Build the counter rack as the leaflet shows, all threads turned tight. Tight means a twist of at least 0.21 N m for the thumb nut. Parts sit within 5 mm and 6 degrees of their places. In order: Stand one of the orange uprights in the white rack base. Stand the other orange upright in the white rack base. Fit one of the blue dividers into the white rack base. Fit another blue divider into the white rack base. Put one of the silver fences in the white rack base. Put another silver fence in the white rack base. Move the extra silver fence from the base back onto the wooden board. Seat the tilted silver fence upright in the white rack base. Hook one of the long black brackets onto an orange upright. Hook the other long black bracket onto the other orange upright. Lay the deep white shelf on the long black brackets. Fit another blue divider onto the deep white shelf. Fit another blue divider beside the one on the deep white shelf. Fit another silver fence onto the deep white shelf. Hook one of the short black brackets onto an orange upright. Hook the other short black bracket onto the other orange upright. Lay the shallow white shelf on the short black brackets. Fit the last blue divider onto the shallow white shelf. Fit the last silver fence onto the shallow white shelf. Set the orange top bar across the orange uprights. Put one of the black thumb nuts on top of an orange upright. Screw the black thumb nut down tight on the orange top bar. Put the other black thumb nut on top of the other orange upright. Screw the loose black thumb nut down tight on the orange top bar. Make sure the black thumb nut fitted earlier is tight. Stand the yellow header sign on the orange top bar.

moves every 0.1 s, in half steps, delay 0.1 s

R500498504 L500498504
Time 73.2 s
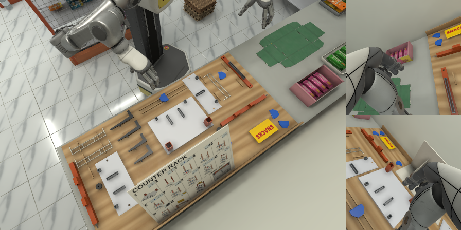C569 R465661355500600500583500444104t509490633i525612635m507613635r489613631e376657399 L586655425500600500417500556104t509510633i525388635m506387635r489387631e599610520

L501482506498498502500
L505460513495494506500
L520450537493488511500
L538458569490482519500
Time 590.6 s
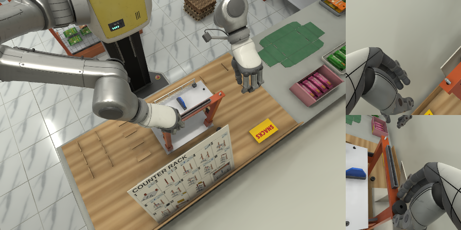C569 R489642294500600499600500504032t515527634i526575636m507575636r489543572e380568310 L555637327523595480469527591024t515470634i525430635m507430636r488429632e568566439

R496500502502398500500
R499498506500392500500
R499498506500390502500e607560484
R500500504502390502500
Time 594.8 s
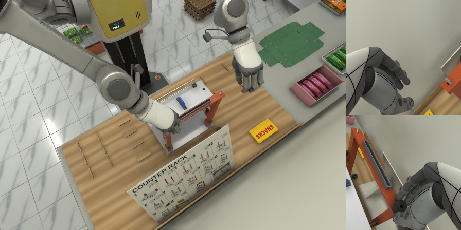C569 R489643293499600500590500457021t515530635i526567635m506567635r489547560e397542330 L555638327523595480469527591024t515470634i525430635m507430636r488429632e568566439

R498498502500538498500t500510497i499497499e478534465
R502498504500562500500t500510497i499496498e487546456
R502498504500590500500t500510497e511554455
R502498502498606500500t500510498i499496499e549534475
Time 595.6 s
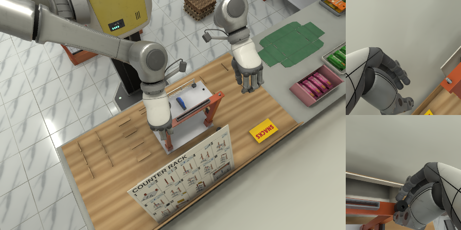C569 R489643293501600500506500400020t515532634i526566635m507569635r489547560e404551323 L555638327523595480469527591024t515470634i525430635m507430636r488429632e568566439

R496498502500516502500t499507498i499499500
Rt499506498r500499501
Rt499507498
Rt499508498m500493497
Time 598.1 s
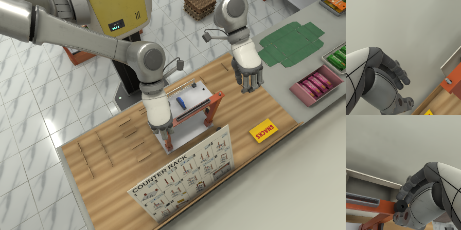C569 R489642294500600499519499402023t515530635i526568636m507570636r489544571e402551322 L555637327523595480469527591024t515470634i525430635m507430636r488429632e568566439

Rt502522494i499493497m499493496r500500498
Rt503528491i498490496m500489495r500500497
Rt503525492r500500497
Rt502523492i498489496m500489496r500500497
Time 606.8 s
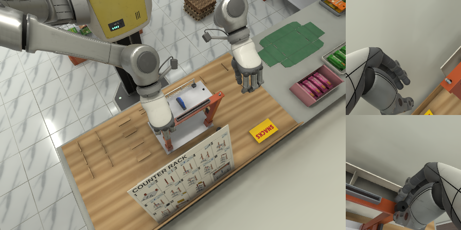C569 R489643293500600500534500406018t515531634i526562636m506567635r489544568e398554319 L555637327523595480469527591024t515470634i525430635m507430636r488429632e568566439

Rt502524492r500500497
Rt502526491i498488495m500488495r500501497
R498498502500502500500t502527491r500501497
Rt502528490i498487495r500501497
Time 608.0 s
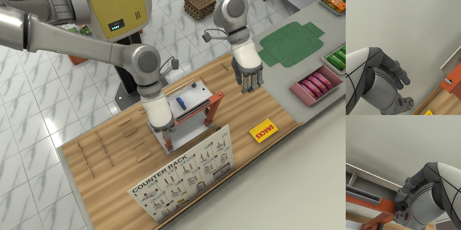C569 R489643293500600500532500405017t515531634i527562635m507568635r489546560e398554319 L555637327523595480469527591024t515470634i525430635m507430636r488429632e568566439

Rt502524492
R498498500500506500500t502524492
R498498500498512498500t502524492e517496506
R498498502498522498500t502524492
R498498502500532500500t502528490i497488496m499487494
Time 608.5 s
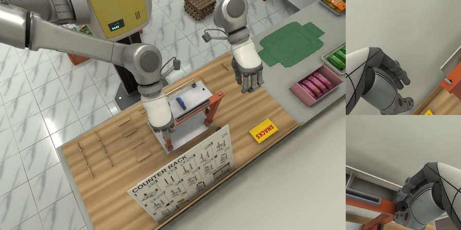C569 R489643293500600500528500404017t515531634i526562635m507568635r489546560e399553320 L555637327523595480469527591024t515470634i525430635m507430636r488429632e568566439

R498498500500540500500t503530489i497487495m498485493
R498498502500542500500t503533487i496486495m498483492
R496498502500538500500t503533487i497488495
R496498502500528502500t503533487i497489496m499479490e537496514
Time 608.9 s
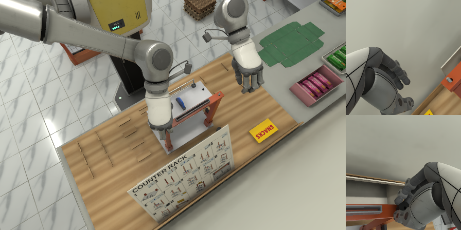C569 R490643293501600500499500400011t516536633i525556634m506570636r489546560e407552322 L555638327523595480469527591024t515470634i525430635m507430636r488429632e568566439

R492498503500518502500t502529488i499492497m500476489
R492498503t502528488i499495498
Rt501527488i499496498m499474488
Rt501528488
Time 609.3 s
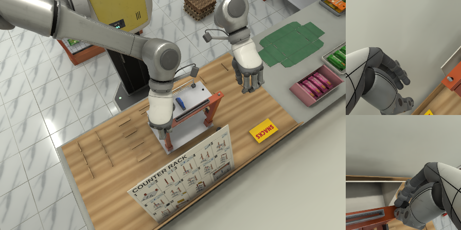C569 R490643293500600499487499401008t516537633i525553633m510571636r489546560e412551325 L555638327523595480469527591024t515470634i525430635m507430636r488429632e568566439

Rt501527488i499497498m498474487
Rt500526489i500499500
Rt499524490i499494497
Rt499523490
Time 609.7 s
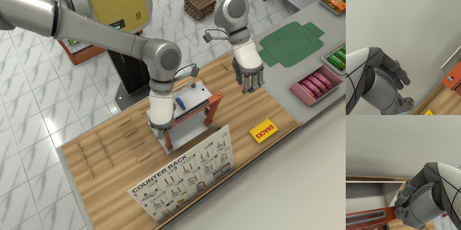C569 R490643293500600499488499401006t517539633i524552632m501571636r489546560e412551325 L555638327523595480469527591024t515470634i525430635m507430636r488429632e568566439

Rt498523490
R496498502500500500500t498523490
Rt497523490
Rt497524490
Rt496524490
Rt496524490
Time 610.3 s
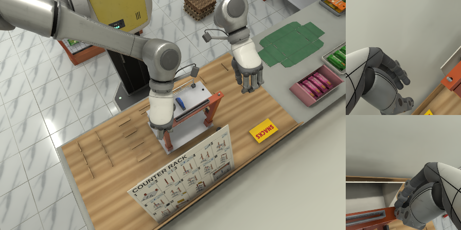C569 R490643293500600499489499401005t517538633i524549631m501570636r489546560e412551325 L555638327523595480469527591024t515470634i525430635m507430636r488429632e568566439

R496498502500500500500t495524490
Rt495523490
Rt494524490m504474486
Rt494524490
R496498502t494525490i498495498
Rt494525490m500475488
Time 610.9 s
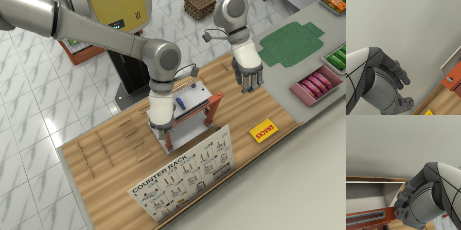C569 R490643293500600499489499401005t517538633i524549631m506570636r489546560e412551325 L555637327523595480469527591024t515470634i525430635m507430636r488429632e568566439

Rt493525490
Rt493525490m497477489
Rt494526489i499494497m494480491
Rt506527488m495483493
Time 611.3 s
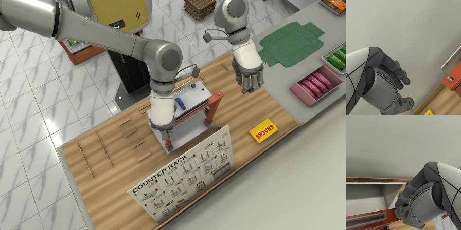C569 R491643292500600499488499401001t517540633i523550632m511565635r489546560e412551325 L555638327523595480469527591024t515470634i525430635m507430636r488429632e568566439

hold
Rt505525488
Rt505522488i499491496
Rt502510494i501500499m499491495r500499503
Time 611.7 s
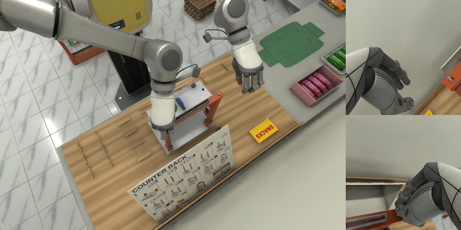C569 R491642292500600499489499401000t518544632i523553633m507565636r489546560e412551325 L555638327523595480469527591024t515470634i525430635m507430636r488429632e568566439

R489500507500500500500t498490501i502513502m499503499r500499506
Rt496477502i502525503m500511499r500497510
Rt495474504i502517502m499512500
Rt496478502i500514501m499509500r500499505
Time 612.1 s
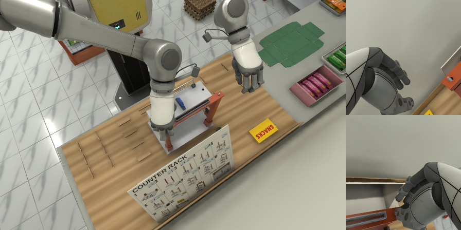C569 R491643293500600498489498401024t516531632i526571636m507573635r489544568e412551325 L555637327523595480469527591024t515470634i525430635m507430636r488429632e568566439

Rt499494501m500504501
Rt500502500i499503500m500499500
Rt501505500
Rm500499500
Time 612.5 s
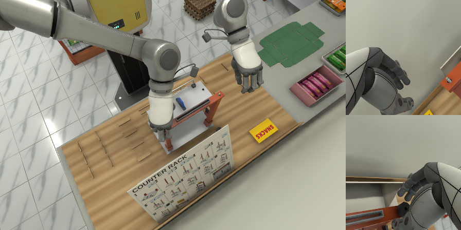C569 R490643293500600499489499401043t514520634i526579636m507579635r489543571e412551325 L555637327523595480469527591024t515470634i525430635m507430636r488429632e568566439

hold
Rt500501500
Rt500501500i500499499
hold
Ri500499500
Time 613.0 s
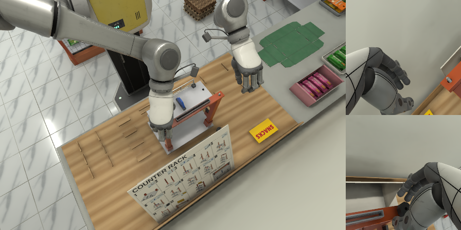C569 R490643293500600499489499401038t514523634i526577635m507578635r489543571e412551325 L555637327523595480469527591024t515470634i525430635m507430636r488429632e568566439

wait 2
Li500499500
Lt499505502i500492502m500497501r500501499
Lt497517503i500481503m500485502r500514490
Lt495530501i501468501m500471502r500525471
Lt495533497i500470498m500466499r501526452
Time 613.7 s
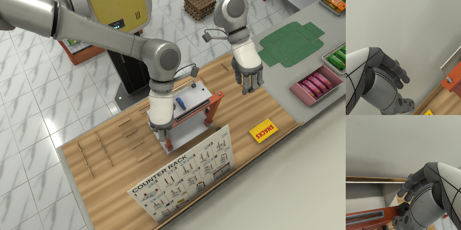C569 R490643293500600499489499401037t514524634i526577636m507578635r489543571e412551325 L555637327523595480469527591037t514476636i525421638m507425637r488433629e568566439

Lt496524496i500480497m500473498r501512454
Li500489497r501502471
Lm500494499r500500490
Lr500500496
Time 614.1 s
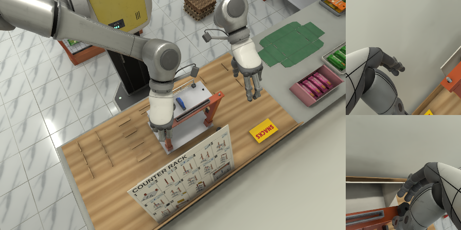C569 R490643293500600499489499401037t514524634i526577636m507578635r489543571e412551325 L555637327523595480469527591101t509508633i525391636m507391636r489457578e568566439

R496492502502502500500 L498492502t501495501i500504501m500501500
R490474503504506496500 L498472502502504500500t501492501i500508501m500505500
R480452500507510493500 L498456500504510502500t502489501i500511501m500509500
R461436490509514489500 L494466495508520503500t502489500i500511500m500510500
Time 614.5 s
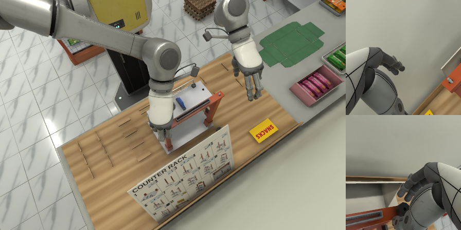C569 R490641293501600500487500401037t514524634i526577636m507578635r489543571e411550325 L555635327523595480470526592098t509505634i526392636m507389636r489457572e568565440

R442432477512518485500 L493494489510528503500t502490500i500510500m500511500
R427438466514520483500e414490498 L494540483511532505500t502490500i500510500m500511500e502510478
R420446459514520483500e410496498 L496578481511534505500t502490500i500510500m500511500e508526465
R418452458514520483500e410502498 L498596484511534505500t502489500i500510500m500511500e509534455
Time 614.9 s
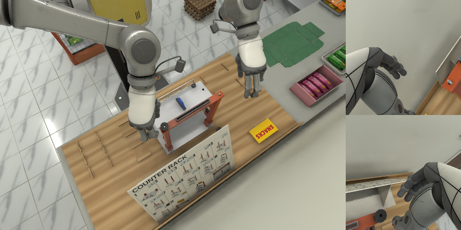C569 R482629290510599506477508403037t514524634i526577636m507578635r489543571e395547325 L554633326517597482484521596075t511494634i526404636m507401636r489457571e567563440

R420456463514520485500 L498600486511534507500t502490500i500510500m500511500
R429462468512518487500 L495598487513534508500t501491500i500505500m500511500e504536444
R442468475509514491500 L495594489511534505500t500498500i500505500m500505500e499536439
R462478484505508494500 L497582492509530505500t500498500i500504500m500505500e491526439
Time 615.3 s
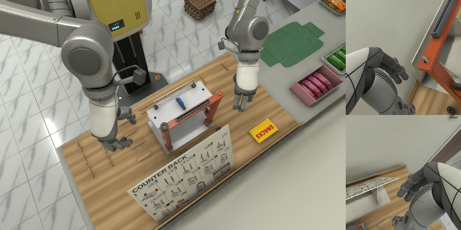C569 R466619282524596514465522409037t514524634i526577636m507578635r489543571e376548325 L554653322509599488508511599049t513481634i526417636m507415636r489457571e568569431

R475488489502504496500 L497568492507524505500t500499499i500503499m500502499e473504433
R483492494 L501560490508520503500t500501500i500502500m500502500e488522446
R488494497500502500500 L499562490508522501500t500501500i500501500m500501500e520572468
R496496502 L494572495510524503500t500492499i500505499m500504499r500499499e536606482
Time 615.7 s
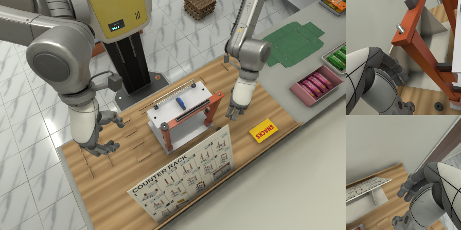C569 R458615278529594516461527412037t514524634i526577636m507578635r489543571e369549326 L553672319503600495529504596041t514478634i526421635m507421635r489457571e565573419

L496582496507520505500t500499500i500501500m500501500r500499500e525600477
L497588494504512502500t500499500i500499500m500499500
L495592491500506500500r500500501
L495592491
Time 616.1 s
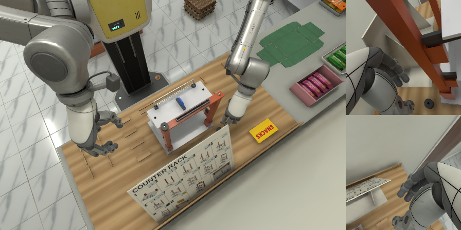C569 R458615278529595516461527412037t514524634i526577636m507578635r489543571e369549326 L552689317500600500542500591037t514476634i526423635m507423635r489456571e570592414

L495584493e490558463
L496570498
L498552500
L500536502
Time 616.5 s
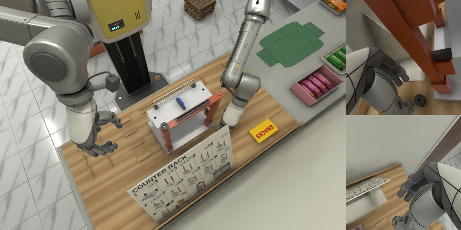C569 R457615277529594516461527412037t514524634i526577636m507578635r489543571e369549326 L551706315500600500543500590039t514477634i526422635m507422635r489456572e569604408

L498520504
hold
hold
hold
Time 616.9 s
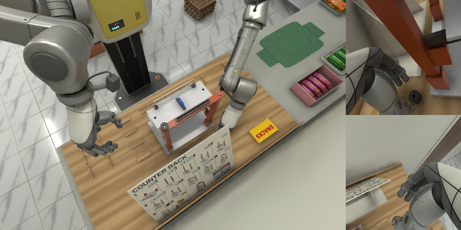C569 R458615277529594516461527412037t514524634i526577636m507578635r489543571e369549326 L552713315500600500543500590039t514477634i526422635m507422635r489456572e569607406

hold
R500498502
L496498502
R502498504
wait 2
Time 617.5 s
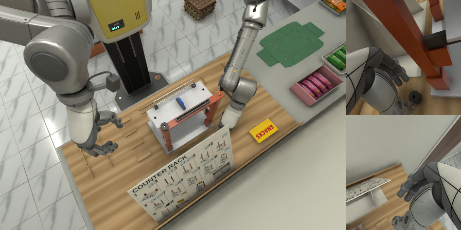C569 R458615277529594516461527412037t514524634i526577636m507578635r489543571e369549326 L551713315500600500543500590039t514477634i526422635m507422635r489456572e569607406

hold
R498498502 L498512504
L500528504
L500538504
L498538502
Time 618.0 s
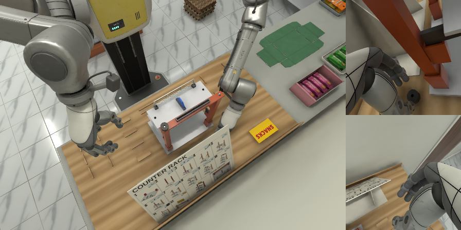C569 R458615278529594516461527412037t514524634i526577636m507578635r489543571e369549326 L552716315500600500543500590039t514477634i526422635m507422635r489456572e569610406

L498528502500500500500e497534490
L498516504e499522494
L498506504e500514498
Le500510498
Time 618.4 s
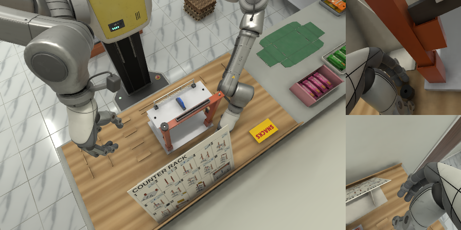C569 R458615277529594516461527412037t514524634i526577636m507578635r489543571e369549326 L552722315500600500543500590039t514477634i526422635m507422635r489456572e568615405

hold
hold
Lt500499500i500502500m500502500
Lt501496500i500505500m500505500
hold
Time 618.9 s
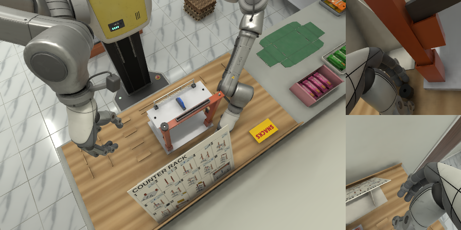C569 R458615277529594516461527412037t514524634i526577636m507578635r489543571e369549326 L552722315500600500543500590037t514476634i526423635m507423635r489456572e568615404

Lt501496500i500505500m500505500
Lt500497500i500505500m500505500
Lt500497500i500505500m500505500
Lt500497500i500505500m500505500
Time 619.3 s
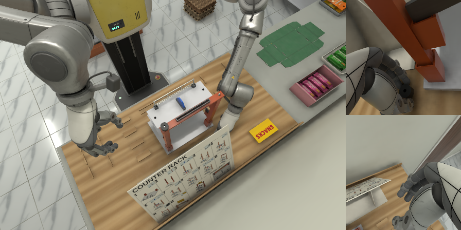C569 R458615277529594516461527412037t514524634i526577636m507578635r489543571e369549326 L552722315500600500543500590026t515471634i526429635m507429635r489456572e568615404

Lt500497500i500505500m500505500
Lt499500500i500501500m500501500
Lt500493499i499502499m500502499r500500498
Lt501486496i499505498m500505497r500500497
